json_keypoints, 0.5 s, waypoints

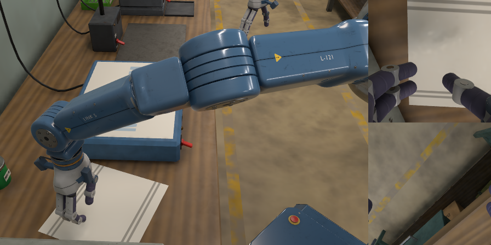R 658 -225 942, 0 0 -100, 0 100 0, 126, tips 0 -75 146, 12 74 147, -12 74 147. L 406 688 899, -2 0 -100, 45 -89 -1, 28, tips 0 23 146, 12 -22 146, -12 -22 146. Camera -88 850 1549, 55 -52 -65, -68 -73 1
{"right": {"points": [658.4, -225.3, 1062.0, 658.0, -298.3, 942.0, 658.0, -152.2, 942.0], "thumb": [0.0, -74.9, 145.6], "index": [11.5, 73.6, 146.7], "middle": [-11.5, 73.6, 146.7]}, "left": {"points": [408.8, 687.9, 1019.0, 417.0, 667.0, 898.7, 395.5, 709.9, 899.4], "thumb": [0.0, 23.1, 145.7], "index": [11.5, -22.0, 146.4], "middle": [-11.5, -22.0, 146.4]}}

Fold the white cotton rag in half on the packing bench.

{"right": {"points": [659.1, -225.1, 1061.9, 658.8, -298.1, 941.9, 658.8, -152.0, 941.9]}, "left": {"points": [396.9, 708.2, 937.9, 406.2, 687.8, 817.6, 384.8, 730.8, 818.2], "thumb": [0.0, 23.6, 146.1], "index": [11.5, -22.2, 146.1], "middle": [-11.5, -22.2, 146.1]}}
